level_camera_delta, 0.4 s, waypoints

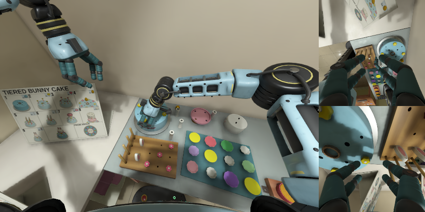R -78 446 305, -45 89 0, -7 -3 -100, 48, tips 18 -33 131, 19 32 131, -19 32 131, -19 -32 131. L -236 217 308, 16 98 -8, 45 0 90, 29, tips 19 23 131, 19 -22 131, -19 -22 131, -19 23 131. Base. Camera 579, 0 75 66, 100 0 0

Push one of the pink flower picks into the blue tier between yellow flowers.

R561539374499553487502t500499501i500501500m500501500r500499500 L500500500500500500501t500500500i500500501m500500501r500500500 B500500500
